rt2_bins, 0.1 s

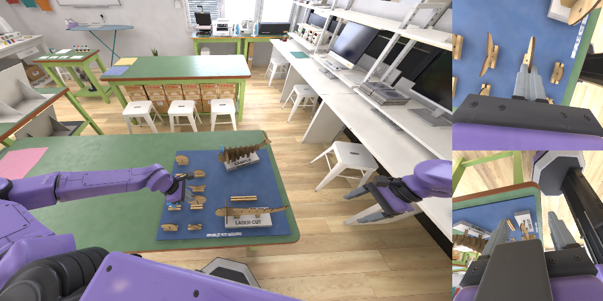R 404 -381 244, -10 41 -91, -97 -24 0, 70. L 372 226 122, 13 -39 -91, -95 -32 0, 3. Base. Camera 126 16 761, 65 13 -75, 20 -98 0

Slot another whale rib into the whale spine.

0 128 128 128 128 128 128 65 132 121 136 128 128 144 255 128 128 128
